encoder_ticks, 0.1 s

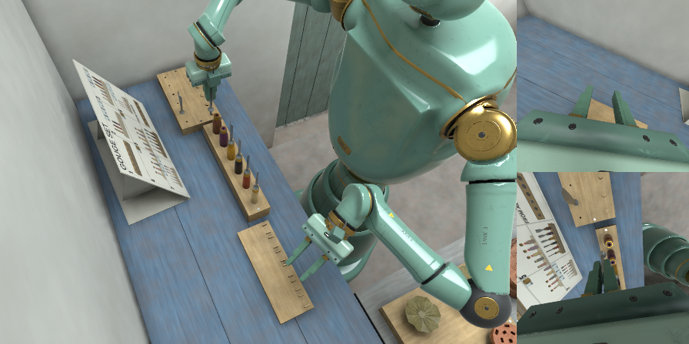R joints 70 60 -66 115 119 -118 2, 424 -291 992, 0 0 -100, -100 1 0, 5. L joints 45 55 -72 138 37 -113 -54, 438 246 965, 78 19 -60, 25 -97 1, 36. Torso joints 361. Base. Camera 688 425 1814, -28 -45 -85, -89 45 6
2846,2732,1295,3358,3402,701,2076,5,2557,2677,1231,3621,2468,757,1433,36,361,0,0,2048

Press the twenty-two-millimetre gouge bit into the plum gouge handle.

2869,2689,1267,3387,3411,690,2156,0,2557,2677,1231,3621,2468,757,1432,36,361,0,0,2048
